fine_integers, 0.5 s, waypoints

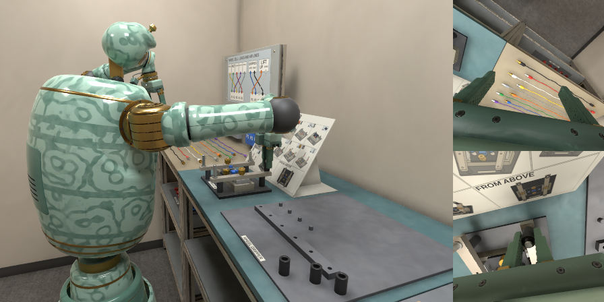R 550 -200 95, 0 0 -100, -34 -94 0, 20. L 378 299 273, 21 0 -98, -1 100 0, 110. Base. Camera -214 -864 388, 63 74 -24, 76 -65 0
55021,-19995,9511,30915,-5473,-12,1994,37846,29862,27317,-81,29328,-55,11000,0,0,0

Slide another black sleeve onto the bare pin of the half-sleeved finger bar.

54988,-20032,10151,30914,-5474,6,3094,37838,29849,27320,-81,29328,-53,11000,-1,6,3
